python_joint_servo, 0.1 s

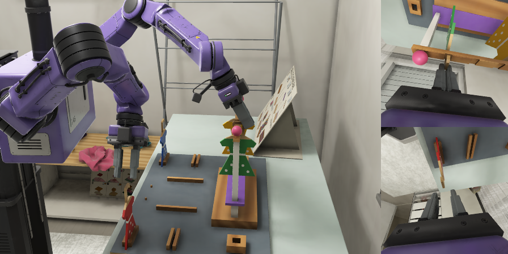R joints 134 29 55 137 81 106 -30, 293 -183 215, -4 -50 -86, 100 -8 0, 31. L joints 133 -5 47 74 -42 -60 75, 613 -51 307, 50 -5 -87, 9 100 0, 5. Torso joints 734. Base. Camera 521 -1157 740, -5 93 -37, 100 5 -1
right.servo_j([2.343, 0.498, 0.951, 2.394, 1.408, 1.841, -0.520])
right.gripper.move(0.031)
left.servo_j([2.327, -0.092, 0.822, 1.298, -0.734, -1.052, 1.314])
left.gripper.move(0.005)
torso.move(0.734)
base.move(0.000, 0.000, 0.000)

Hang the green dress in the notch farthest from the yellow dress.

right.servo_j([2.310, 0.512, 0.899, 2.418, 1.356, 1.797, -0.480])
right.gripper.move(0.024)
left.servo_j([2.329, -0.093, 0.806, 1.331, -0.755, -1.017, 1.330])
left.gripper.move(0.000)
